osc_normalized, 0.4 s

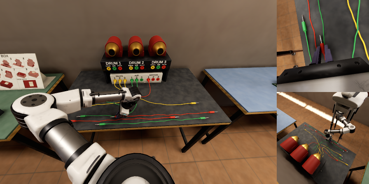R 620 106 819, -1 50 -86, 100 -1 -2, 13. Base. Head -4 44. Camera 252 -5 1381, 72 -5 -69, -6 -100 0

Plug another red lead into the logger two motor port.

[0.016, -0.033, 0.070, 0.000, 0.000, -0.027, 1.00, 0.000, 0.000, 0.000, 0.000, 0.000]
